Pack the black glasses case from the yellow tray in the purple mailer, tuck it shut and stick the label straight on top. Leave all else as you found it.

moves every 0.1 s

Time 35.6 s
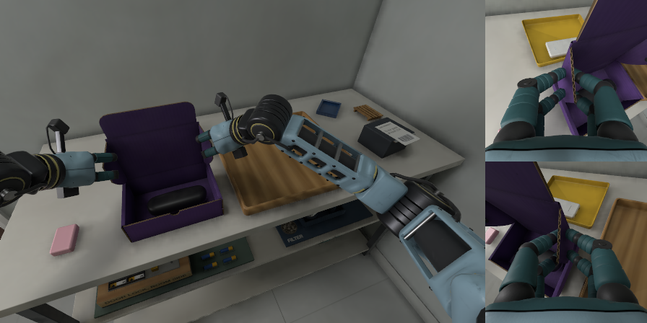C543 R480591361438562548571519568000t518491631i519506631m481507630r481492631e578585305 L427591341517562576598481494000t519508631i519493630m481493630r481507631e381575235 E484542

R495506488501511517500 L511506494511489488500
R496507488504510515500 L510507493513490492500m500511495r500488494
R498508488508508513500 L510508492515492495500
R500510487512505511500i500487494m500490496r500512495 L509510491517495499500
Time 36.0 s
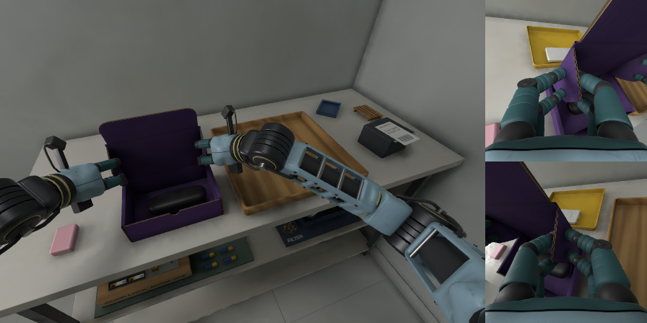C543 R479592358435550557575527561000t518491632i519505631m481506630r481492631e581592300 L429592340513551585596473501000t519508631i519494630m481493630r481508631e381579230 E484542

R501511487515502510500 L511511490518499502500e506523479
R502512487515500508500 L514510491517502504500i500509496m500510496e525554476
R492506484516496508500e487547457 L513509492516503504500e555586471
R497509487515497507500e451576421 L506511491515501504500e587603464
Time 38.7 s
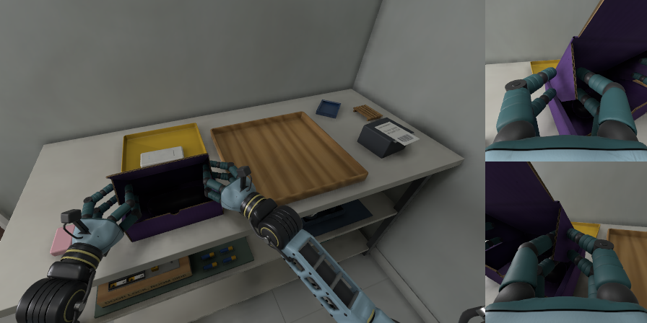C543 R482603349430501571571506570001t518491631i519508632m481508631r481491631e570622255 L433603331509501600599494491026t519521631i519479631m481477631r481521631e422619202 E484542

Rt500504499 L500500498m500503500
L500499496e505502497
L502500489e510501490
L504500481e514500481
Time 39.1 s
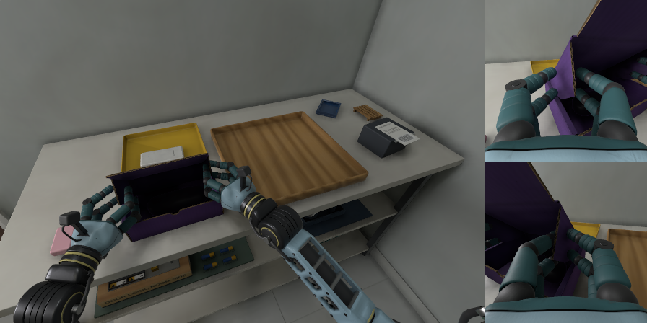C543 R482603349430501571571506570001t518491632i519508632m481508631r481491631e570622255 L433603329510501600599494491026t519521631i519479631m481479631r481521631e423619201 E484542

R500501500 L506502473e516497472
L505504466e516493465
L498503465499502500500e500486463
L487499466497506501500e472476466
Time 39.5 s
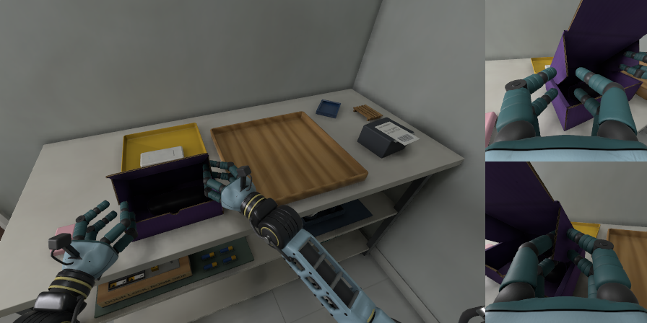C543 R482603349430500571571506570001t518491632i519508632m481508631r481491631e570622255 L434604319511502599599494490026t519521631i519479631m481479631r481521631e427617190 E484542

L477489476493512503500e430460480
L473476489488520504500t500501500i500499500m500498500r500501500e393435500
L474464502485525505500t500513500i500487500m500486500r500513500e381410521
L477457512483527506500t500525500i500475500m500475500r500525500e401408536
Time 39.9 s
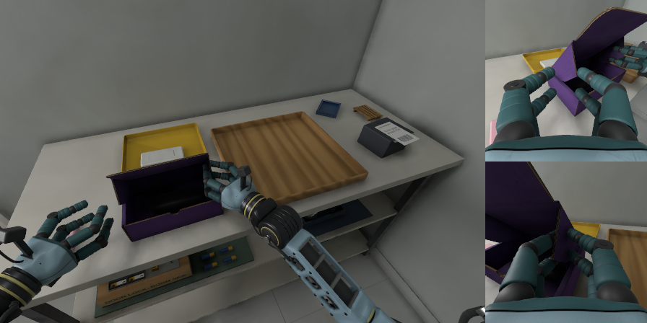C543 R482603349430501571571506570001t518491632i519508632m481508631r481491631e571622255 L426598315532516593595496468037t519527631i519474631m481474631r481526632e399599187 E484542

L484455517483527506500t500526500i500474500m500474500r500526500e435430544
L493457519484527506500e461455550
L500461518485526504500r500510499e478479555
L512471520484527504500e492502568
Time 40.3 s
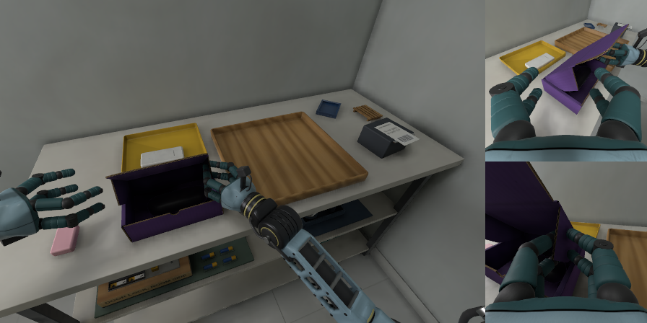C543 R482603349430501571571506570001t518491632i519508632m481508631r481491631e570622255 L423587320554533577583494445080t519549631i519452631m481452631r481548632e381580203 E484542

L525479523483528505500e503513582
L538487525483529506500e513513592
L546493525484529507500
L546499521486524506500
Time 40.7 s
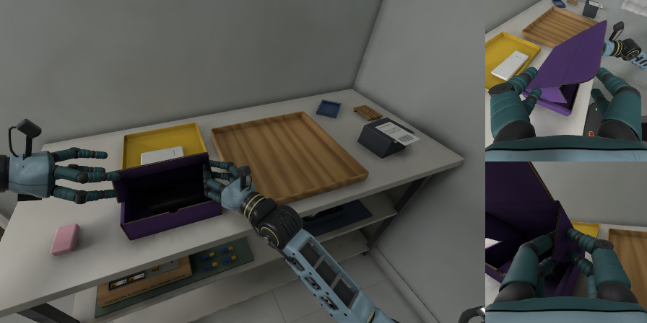C543 R482603349430501571571506570001t519491632i519508632m481508631r481491631e571622255 L435582328574551544559483421083t518550631i519451631m481451631r481549631e384584231 E484542

L541505517490518505500t500499500
L532510512494510503500
L524513509
L516512506
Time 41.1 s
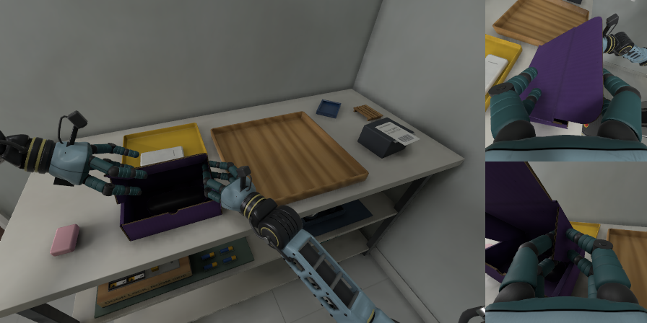C543 R482603349430501571571505570001t519490632i519507632m481508631r481491631e570622255 L446586332577556531549479415082t518549631i519451631m481451631r481549631e390584246 E484542

Ri500497499r500502499 L511509503
Rt500502499i500499499m500498499r500501499 L506506501
Rt500499500i500501500m500501500r500499500
Rt500497500i500503500m500503500r500497500 L502501500
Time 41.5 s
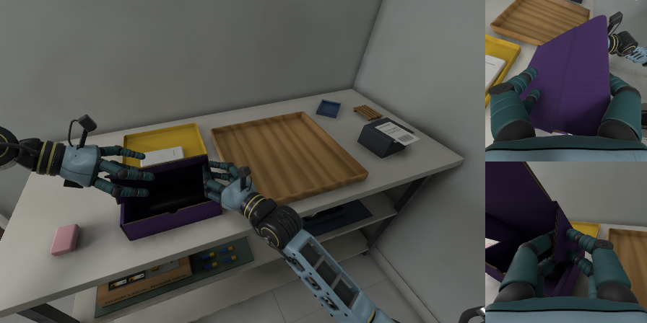C543 R482603349430501571571505570003t519489632i519508632m481509631r481490631e571622255 L448588333577556531549480416082t518549631i519451631m481450631r481549631e391585247 E484542

Rt500495500i500505500m500505500r500495500
Rt500488499i500514500m500513500r500488500
Rt500491499i500512499m500514499r500490500
Rm500508500 Lm500501501
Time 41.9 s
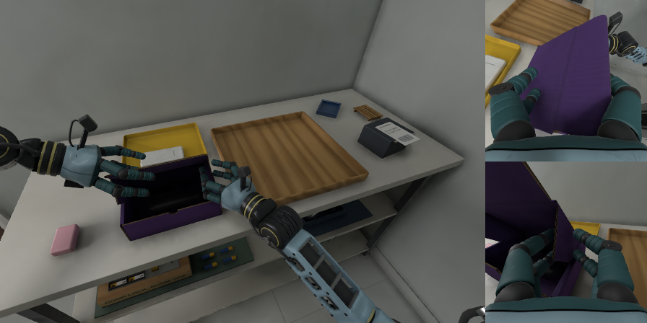C543 R482603349429501571571506570024t519479631i519519632m481521631r481481631e571622255 L448588333577556531549480416082t518549631i519451631m481450631r481549631e391585247 E484542

Rt500499500
Lm500502501
Rm500499500
hold
Re498501500
R502500498e498501497
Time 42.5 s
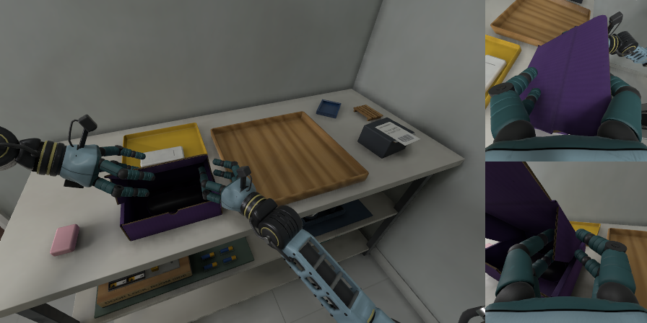C543 R482603349429501571571506570027t519479631i519521631m481521631r481479631e571622255 L448588333577556531550480416082t518549631i519451631m481450631r481549631e391585246 E484542

R504500494e499501493 Lm500503500
R507500487e501501484
R511501478e503501474
R517503472e507499465
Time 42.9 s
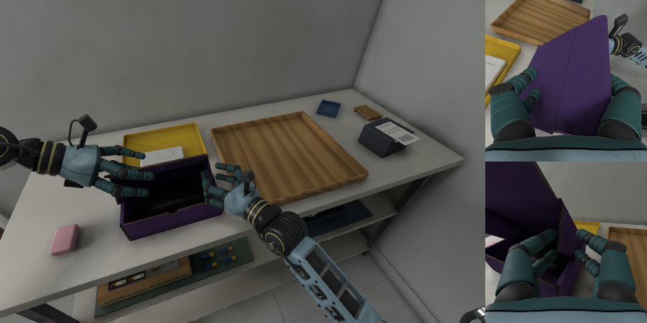C543 R485603344429501571571506570027t519479631i519521631m481521631r481479631e571622250 L448588333577556531549480416082t518549631i519451631m481450631r481549631e391585246 E484542

R522505470e513496461
R530502480499500499500e517494470
R536497494497499497500e522493487
R535486515493499492500e515497514 Lm500503500
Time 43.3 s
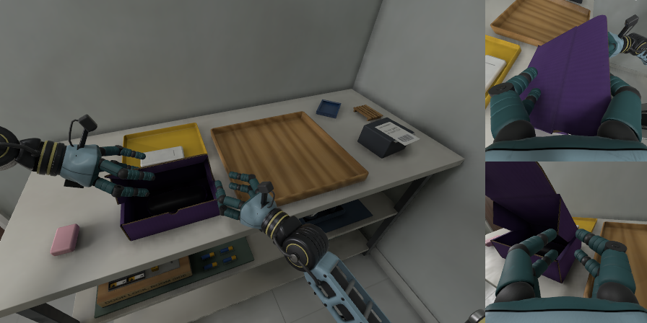C543 R494604339429504570571506571027t519479631i519521631m481521631r481479631e576621239 L448588333577556531549480415082t518549631i519451631m481450631r481549631e391585247 E484542

R529474532489499488500t500503500i500498500m500498500r500503500
R518464546485500483500t500506500i500495500m500495500r500505500
R507459552482500481500r500505500
R494462553481500479500t500506500i500495500m500495500r500505500 Lt501500500
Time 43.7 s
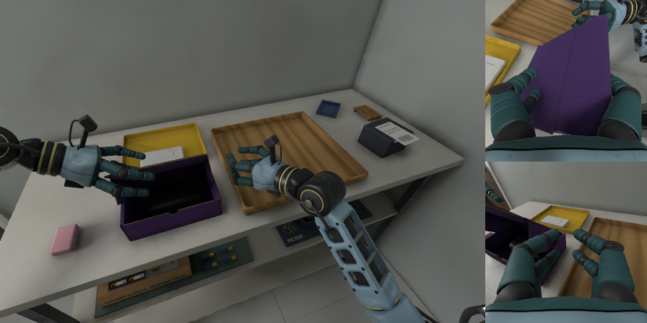C543 R499595351430525567570505571019t519483631i519518631m481518631r481482631e574621259 L448588333577556531550480416082t518549631i519451631m481451631r481549631e391585247 E484542

R481468552480500478500t500506500i500495500m500495500r500505500
R466478547481500478500t500506500m500495500r500505500e454453594
R452488541481500478500t500506500i500495500m500495500r500505500e448445580 Lm500503501
R441496531481499478500t500506500i500495500m500495500r500505500e450437567
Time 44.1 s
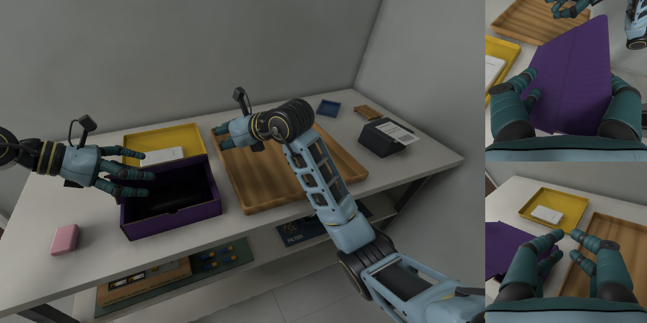C543 R488588369442559556571504570006t519491632i519513631m481512631r481488631e561607292 L448588333577556532550480416082t519550631i519451631m481451631r481549631e391585246 E484542

R435502522481499478500t500506500m500495500r500505500e451429556 Lt499499501
R435509509481499478500i500495500m500495500r500505500e450428543
R436516498481499478500i500495500m500495500r500505500e442432526
R441523487483499479500i500495500m500495500r500504500e442441512
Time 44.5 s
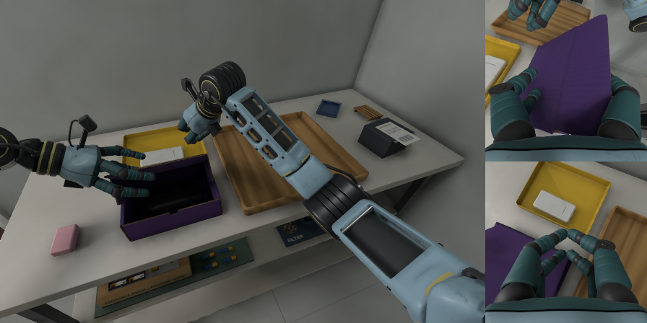C543 R469591373457580541571502571000t519495632i519509631m481508631r481493631e545584308 L448588333577556532550480416082t519550632i519451631m481451631r481549631e391585246 E484542

R446528480485500482500t500502499i500499499m500499499r500502499e441450500 Lt500499500
R458527479489500486500t500503498i500497498m500497498r500504498
R469523482493500492500m500497498
R482515487496499496500i500495498m500496498r500504498
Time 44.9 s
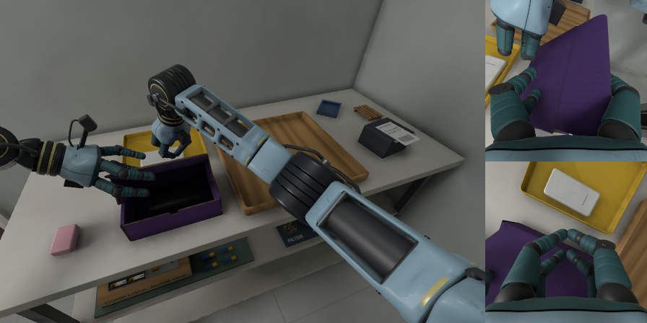C543 R453600366473592528571500570000t519496631i519509631m481507631r481494631e528570307 L448588333577556532550480416082t518549632i519451631m481451631r481549631e391585246 E484542

Rm500496499
R498503496i500496499
Lt500499499
hold
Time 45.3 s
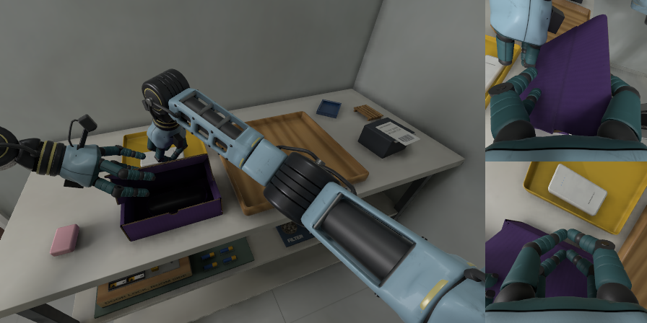C543 R452601365473593526571500571000t519495631i519508631m481507631r481494631e526569306 L448588333577556531550480416082t518549631i519451631m481451631r481549631e391585246 E484542

hold
hold
Lm500502500
R502499500
hold
Lt500500501
Lt500501501
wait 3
R501502499t500504499i500494498m500495498r500506498
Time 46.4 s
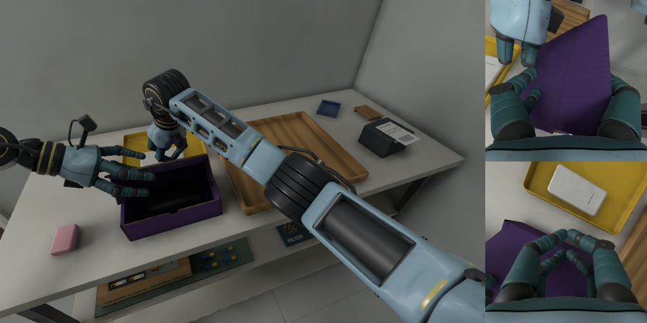C543 R452601365473593526570500571000t519495631i519508631m481507631r481494631e526569306 L448588333577556531549480415083t518550631i519451631m481451631r481549631e391585246 E484542

R501504499500501500500 Lt500499500
R501508499 L501499498
R501511500500502500500t500503498i500495498r500505498 L501497497500501500500
R501512500 L502494494
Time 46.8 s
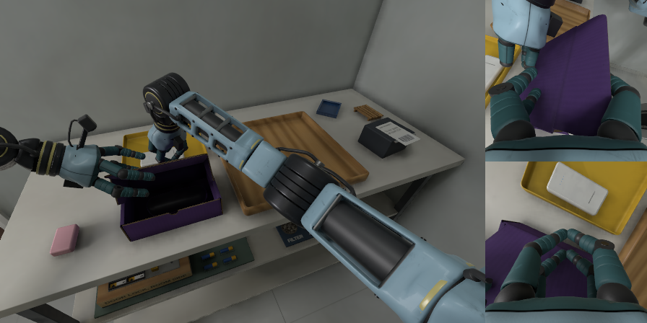C543 R452603365474593527571500570000t519496631i519508631m481507631r481494631e526570305 L448587333577556531549480415082t518550631i519451631m481451631r481549631e391585246 E484542

R501510499 L502491492498502500500
R501507499500501500500 L502488490495501497500
R502504498i500496498 L502487490490501495500
L502488492486500492500
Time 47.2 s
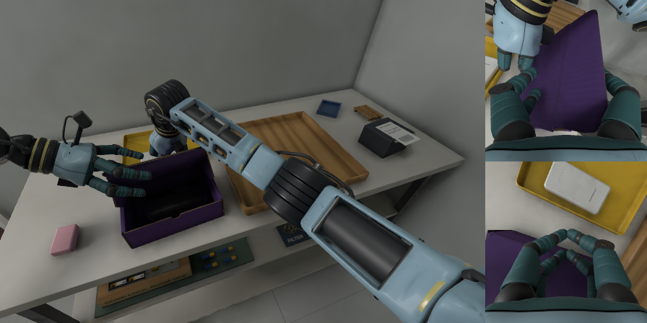C543 R451607366474593527572500569000t519495631i519508631m481507631r481494631e525571305 L448584330578556528548475416082t518549631i519451631m481451631r481549631e391584246 E484542

Rt500503499m500496498 L502490495483499490500
Rr500504498 L501492499481498489500
Rt500502499 L499495502481498489500m500501500
L498498505483498490500m500501500
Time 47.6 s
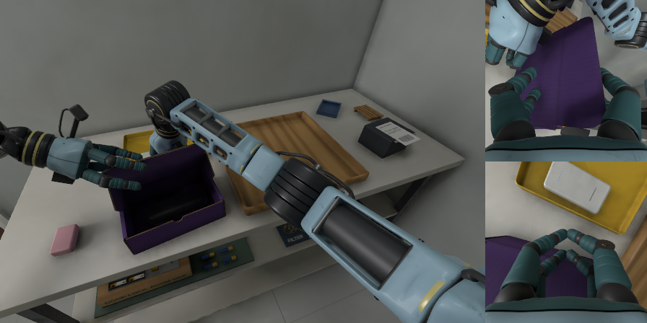C543 R452607365474593527572500569000t519495631i519508631m481507631r481494631e526572305 L448581329584551518544453424083t518550631i519451631m481450631r481549631e392583249 E484542

L498501506486498492500
L499504506
L499506505
L500507503499500500500t500496500m500501501
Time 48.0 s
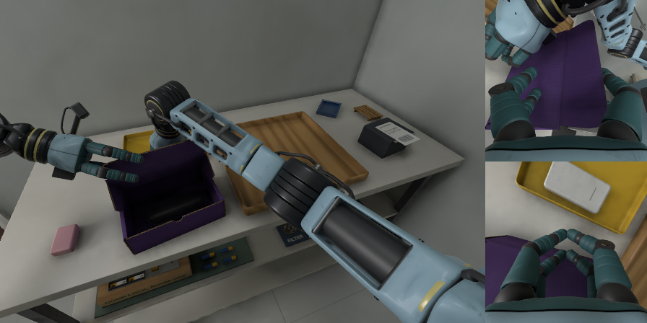C543 R452607366474593527572500569000t519495631i519508631m481507631r481494631e525572306 L447581331587547514542442430086t518553631i519451631m481452631r481549631e394583253 E484542

R501500499 L501508502501500501500
Lt501492501
Ri500497498
Lt500489501m500498500
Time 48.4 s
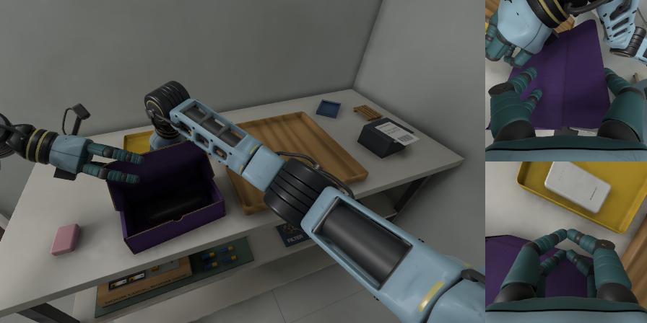C543 R451607366474593527572500569000t519495631i519508630m481507631r481494631e525572306 L447582332587547515542444429088t519555630i519451631m481453631r481550631e393583253 E484542

Lt500488501m500497500
Rm500497498 Lt500487501
Lt500486502m500497500r500499500
Rr500503498 Lt499486502m500497500
R501500501 Lt499486502
R501501502r500503498 Lt499485502m500497500
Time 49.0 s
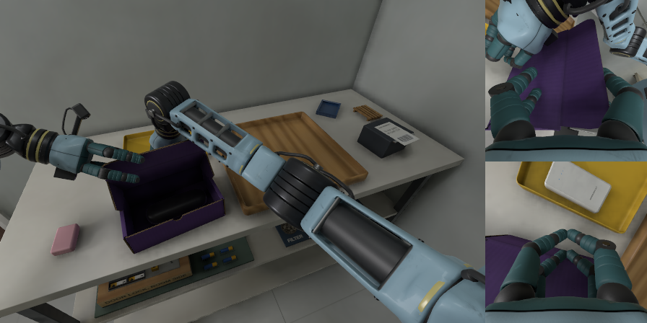C543 R451607366474593527572500569000t519495631i519508630m481507631r481494631e525572306 L447581332587547515542444429085t519553630i519451631m481451631r481549631e393583253 E484542

R500501502
Lt500485501
Lt500486501
hold
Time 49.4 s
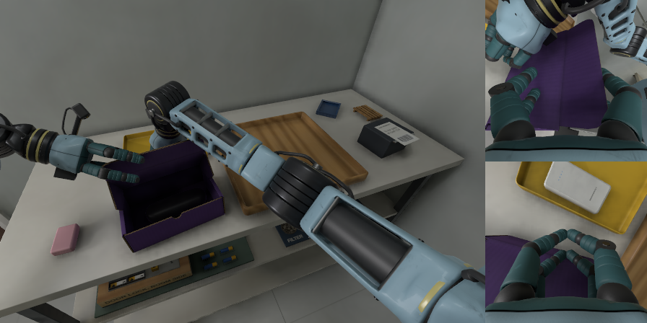C543 R451607366474593527572500569000t519495631i519508630m481507630r481494630e525571306 L447581332587547515542444429082t519550631i519451631m481449631r481549631e393583253 E484542

Lt500486502m500500501
hold
R501500500 L501504501499500500500t500487502r500501500
R500499499500499500500 L502500499500501501500
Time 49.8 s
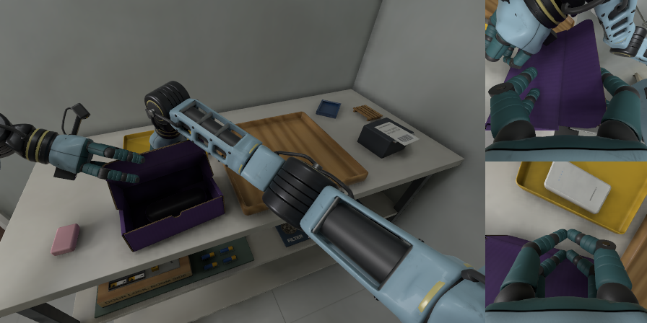C543 R451607366474593527572500569000t519495631i519508630m481507630r481494630e525571306 L447581332587547515542444428081t519549631i519451631m481448631r481549631e393583253 E484542

R500498497500497500500 L503499497501501502500t499491501i500497500m500499500r500503500
R499497495500496500500t500502499 L504500495502501502500t499493501
R498495493500495500500 L505501492502500502500t499499501i500494500m500497500r500506500
R497493491500494501500 L507503490503500502500t500501501
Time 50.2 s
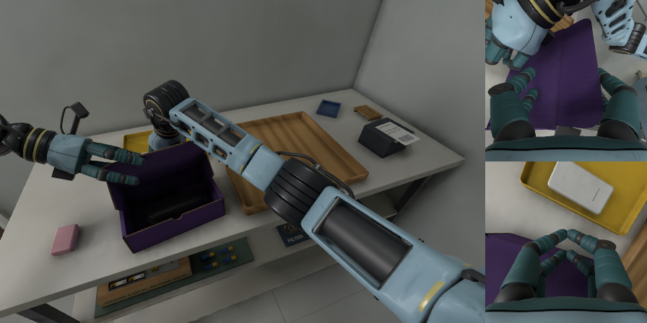C543 R451606364473593526570500572000t519495631i519508630m481507630r481494630e526572305 L448580330586548515542447426082t518547632i519448631m481446631r481552631e393583251 E484542

R497493491500493501500 L506504491t500506501i500493500m500494500r500507500
R498494491500493500500 L506504491t501508500m500494500
R498495491500494500500 L506503492498500500500t501511500i500493500m500492500r500507500
R499497492 L505502494496500498500t501510499m500493500
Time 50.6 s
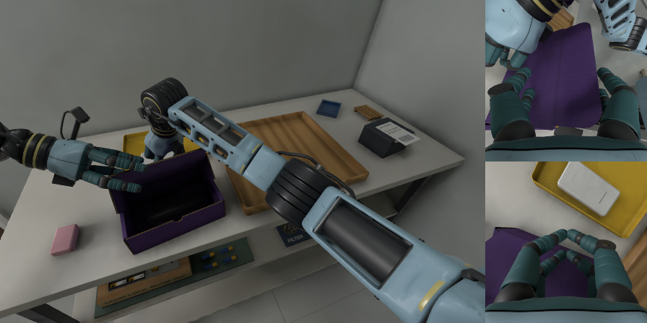C543 R450604361471593524564500577000t519495631i519508630m481507630r481494630e526572305 L449581327586549516543449426097t518555633i519441631m481439631r481559631e392584248 E484542

R499499494500498500500 L503502496494500496500t500509498i500495500m500493500r500505500
R501502497500499500500 L501502499492500495500
R501503498 L501502501490499494500
R502503498 L500502502489499494500
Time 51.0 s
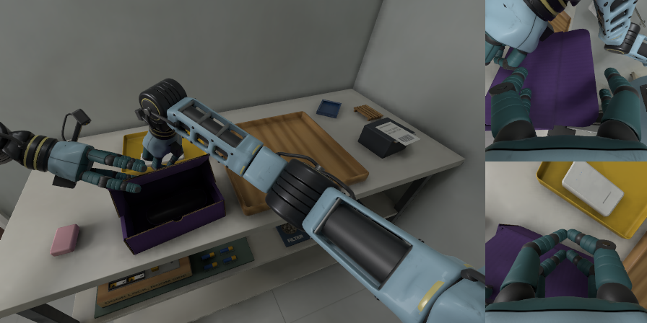C543 R449605360471593523562500578000t519495631i519508630m481507630r481494630e527573305 L450582326588546512541441430111t519564631i519437631m481434631r481564631e392584249 E484542

R502503498 L500502502489499494500
R502503498 L499502503490499494500m500499499
R502503499 L500503503492500496500t500498500i500504501m500502500r500497501
R502503499 L500504502496500498500t500493502i500512503m500510503r500489503
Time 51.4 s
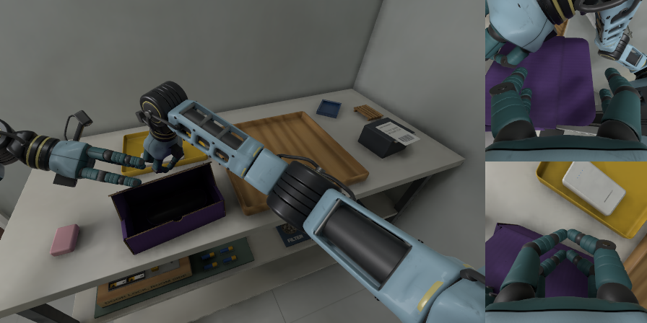C543 R449606360471593523562500578000t519495631i519508630m481507630r481494630e527574305 L449582327591542508537431438110t518564631i519437631m481435632r481564631e394584251 E484542

R501503499 L501504500500500500500t500488503i500519504m500518504r500481504
R502503499 L502505498503500502500t500482503i500527503m500528504r500472503
R502502499 L503504497506500503500t500488502i500518502m500520503r500481502
R502502499 L503505496508500505500t500489501i500517500m500519501r500479501
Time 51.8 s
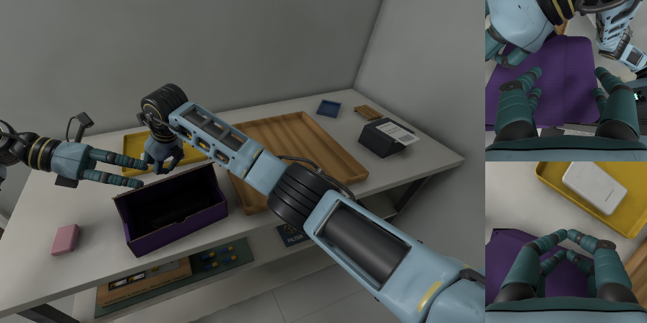C543 R449607360471593523562500578000t519495631i519508630m481507630r481494630e527574305 L449583327590542508538433436071t518547634i519460635m481453635r481553634e394585251 E484542

L502505497508500505500t500494500i500510499m500514500r500478501
hold
L501503500t500513497i500478497m500483495r500505497
Lt500514497i500476497m500478494r500508496
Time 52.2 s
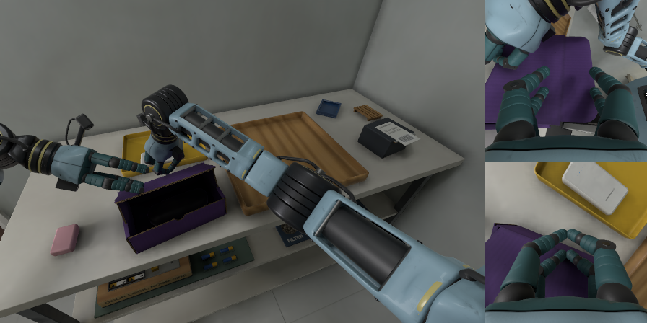C543 R449607360471593523562500578000t519495631i519508630m481507630r481494630e527574305 L449584327588545511540439432061t518544634i519466634m481462635r481549634e393585249 E484542

Lm500475492r500510495
Rt500501499 Lm500485495r500506497
Lm500498499r500504498
Lm500503502r500502500
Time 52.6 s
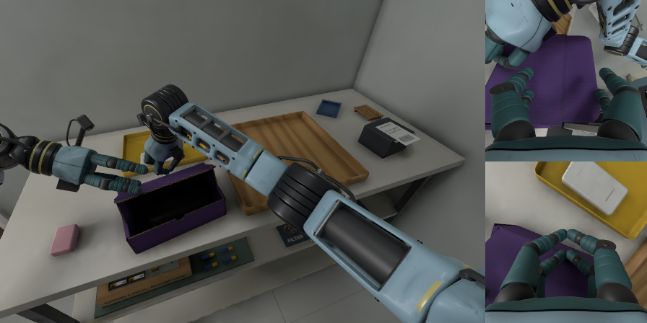C543 R449607360471593523562500578000t519495631i519508630m481507630r481494630e527574305 L449585327588545511540439432094t518556631i519445632m481439629r481557630e393585249 E484542

R502499498t500502499 Lm500505502
R502498497 L502499498
Lr500499501
hold
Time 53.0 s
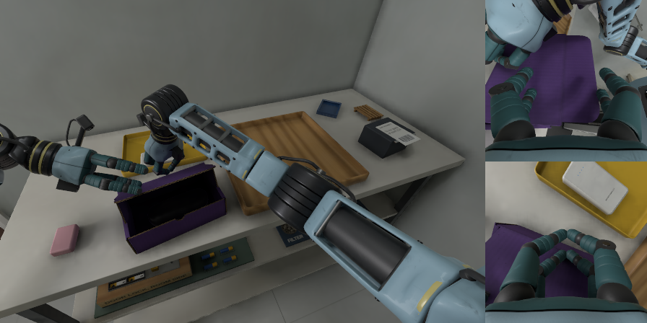C543 R449607359471593523562500578000t519495630i519508630m481507630r481494630e528575305 L450584326588545511540439432095t518556631i519445631m481444631r481558630e393585248 E484542

Lr500498501
hold
hold
L502499497502499502500r500498501
L503499494505498503500
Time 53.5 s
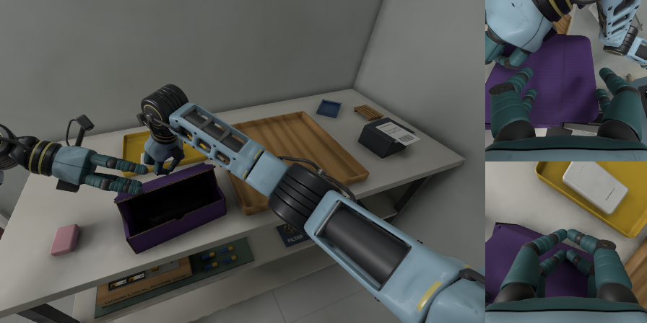C543 R449607359471593523562500578000t519495630i519508630m481507630r481494630e528575305 L450584326588546512541439432095t518556631i519445631m481444631r481557631e393585248 E484542

L503499492510498506500
R502499498500499500500 L504500492514499508500r500498500
L505501491518500511500
L506502491520501512500m500501501r500500499
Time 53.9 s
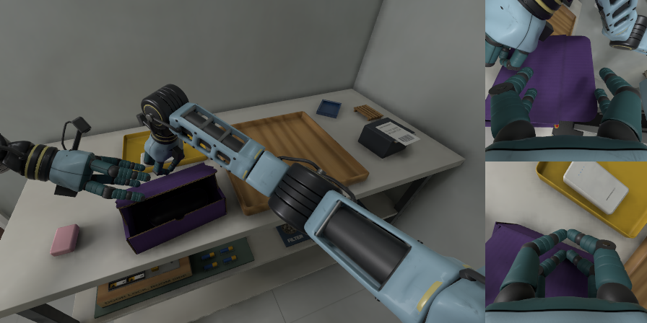C543 R450607359471593523562500579000t519495630i519508630m481507630r481494630e528575305 L450585324584551520546453425095t518556631i519445631m481444631r481556631e390586244 E484542

R502499499 L506503491521501513500t500495500i500507501m500509501r500493501
R502499499 L506504491520501513500t500490501i500516502m500517502r500485502
R502499499500499500500r500503499 L506506492519500512500t500484501i500524501m500525501r500476502
L505509494517500510500t500486501i500521500m500521500r500476501
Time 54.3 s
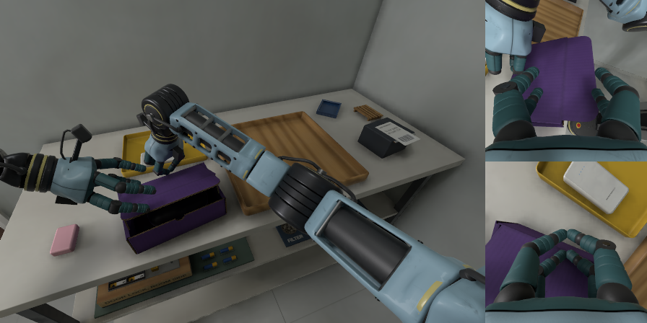C543 R450607359471593523561500579000t519495630i519508630m481507630r481494630e528575306 L452586322576556532551479417074t518547632i519457633m481457633r481549632e387586238 E484542

L503511496515500509500t500489499i500516498m500516498r500480499
R502500499500499500500r500502499 L502514499512500508500t500505498i500489498m500488498r500501498
Rm500497498 L500515502510500506500t500508499m500484499
L499516505510500506500t500504499i500489499m500489499r500497498
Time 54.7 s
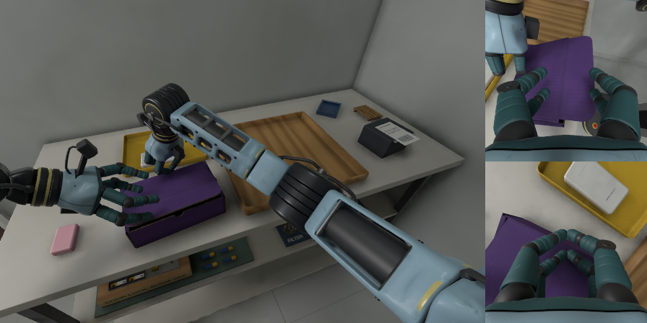C543 R450606359471593523560500580000t519495630i519508630m481508631r481495630e528575306 L452590321571558540552496415066t519543631i519461632m481461632r481549631e386586234 E484542

Rr500501499 L498513505512500507500t500499500r500492499
Rt500503499 L498510505515499509500m500501500r500487500
L499506504513499508500r500485501
Lr500484501
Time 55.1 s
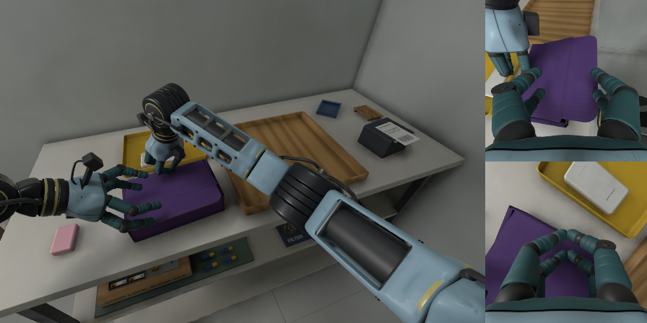C543 R450606359471593523560500580000t519495630i519508630m481509630r481496629e528575306 L451594323566557549552512415069t519542631i519457631m481457631r481551629e385587230 E484542

Lr500483501
Rt500502499 Lr500483501
Rm500496499 Lr500483501
Lr500482501
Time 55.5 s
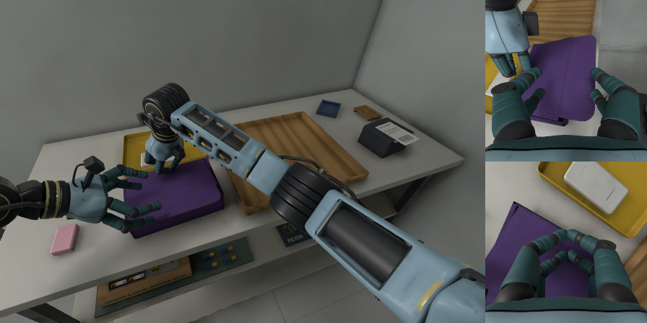C543 R450606359471593523560500580000t519495630i519508630m481509630r481496628e528575306 L451594323565557550551516416069t519542631i519457631m481457631r481547630e385587230 E484542

Rr500499501 L501500502r500482500
Lr500483500
Lr500483500
Rr500499500 L501499501r500482500
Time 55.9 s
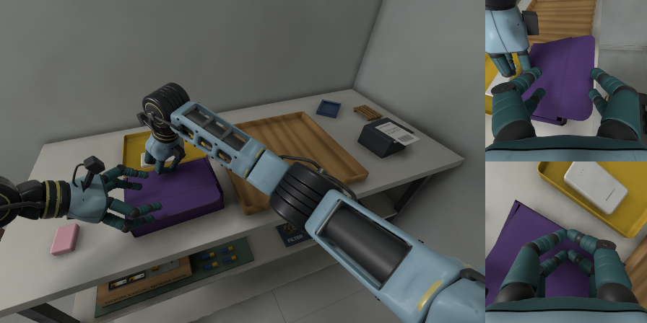C543 R450606360471593523560500580000t519495630i519508630m481509631r481496629e528574306 L451594323565557550551515415069t519542631i519457631m481457631r481544631e385587230 E484542

R501502499500500501500m500496498 L502498500500499499500
L502496498
L503494497499499499500r500484499
L503494499
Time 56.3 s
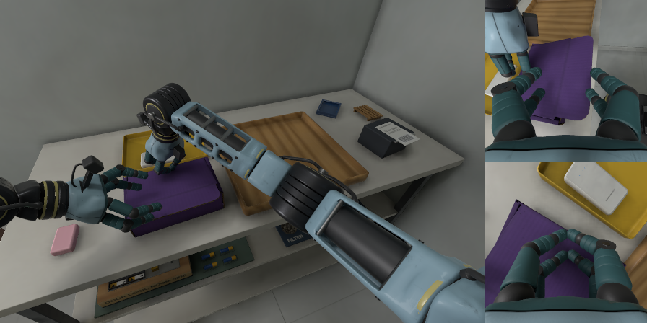C543 R450606359470593523560500580000t519495630i519508630m481509630r481496628e528575306 L452593322565557550552514416069t519542631i519457631m481457631r481539631e385587229 E484542

L503495502r500488499
L503499505r500490499
L502503506r500492499
R501501499 L502508506501500500500r500493500
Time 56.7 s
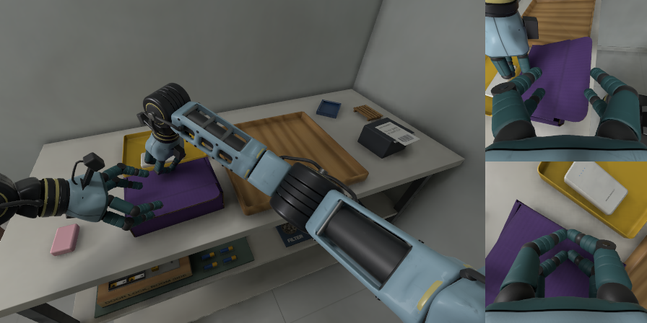C543 R450606359470593523560500580000t519495630i519508630m481509630r481496628e528575306 L452593322565557549552514415069t519542631i519457631m481457631r481538631e385587231 E484542

R501500500 L502512504502500501500
R500499503500501500500m500496499 L503514501503500501500r500493500
R499498506500502500500r500500501 L503515498504499502500
R497497509500504500500 L503515497505499503500r500495500
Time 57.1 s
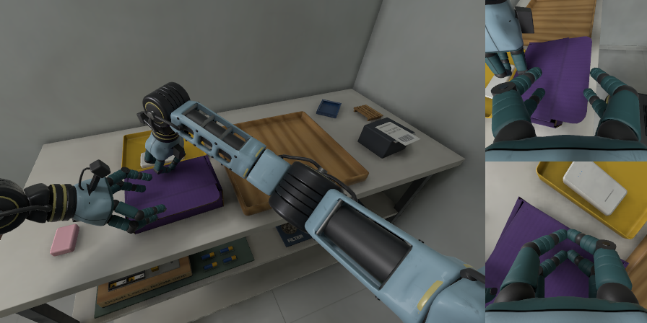C543 R450606360470593523561500580000t519495630i519508630m481509630r481495629e528574306 L453596323565557550551516416069t519542631i519457631m481457631r481537631e386588229 E484542

R496498512500506500500 L502515496505499503500r500498500
R495501512500507500500m500497499 L502514496505500503500r500501500
R496503511500506500500m500497499r500502499 L502513496505500503500r500502500
R498505508 L502512497505500503500r500504500
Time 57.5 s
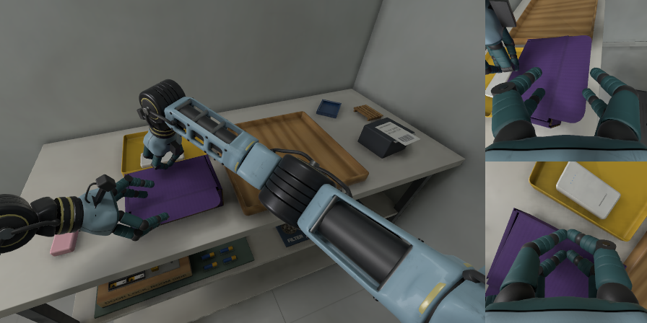C543 R448606364472593524566500575000t519495630i519508630m481508630r481494630e523569304 L453601322563556554551522417069t519542631i519457631m481457631r481535631e385589225 E484542

R500506504m500497499r500503499e497494498 L503509497504500503500r500505500
R501505501501501501500e500498502 L503506497503500503500r500506500
R502503500 L502503498502500502500r500507500
R502502500 L501501499502500501500r500506500
